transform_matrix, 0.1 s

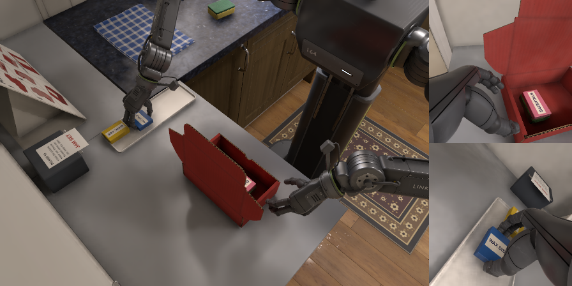R 560 -334 18, 0 0 -100, 100 0 0, 47, tips 12 9 105, 20 69 106, 5 69 105, -9 34 54, -18 33 49. L 497 134 102, -1 -67 -74, -99 -9 10, 58, tips 12 -4 105, 20 -75 105, 5 -74 105, -8 -34 55, -18 -33 50. Base. Camera 886 275 841, -42 -39 -82, -70 71 2
right matrix: 0.000 1.000 0.000 0.560 1.000 0.000 -0.003 -0.334 -0.003 0.000 -1.000 0.018; gripper: 0.047; thumb: 0.012 0.009 0.105; index: 0.020 0.069 0.106; middle: 0.005 0.069 0.105; ring: -0.009 0.034 0.054; little: -0.018 0.033 0.049
left matrix: 0.129 -0.991 -0.014 0.497 -0.737 -0.087 -0.670 0.134 0.663 0.097 -0.742 0.102; gripper: 0.058; thumb: 0.012 -0.004 0.105; index: 0.020 -0.075 0.105; middle: 0.005 -0.074 0.105; ring: -0.008 -0.034 0.055; little: -0.018 -0.033 0.050
base: 0.000 0.000 0.000

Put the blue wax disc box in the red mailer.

right matrix: 0.001 1.000 0.000 0.555 1.000 -0.001 -0.003 -0.334 -0.003 0.000 -1.000 0.030; gripper: 0.031; thumb: 0.014 0.032 0.101; index: 0.019 0.056 0.104; middle: 0.005 0.057 0.102; ring: -0.009 0.034 0.052; little: -0.017 0.033 0.047
left matrix: 0.129 -0.992 -0.014 0.497 -0.736 -0.087 -0.671 0.134 0.664 0.097 -0.741 0.102; index: 0.020 -0.074 0.105
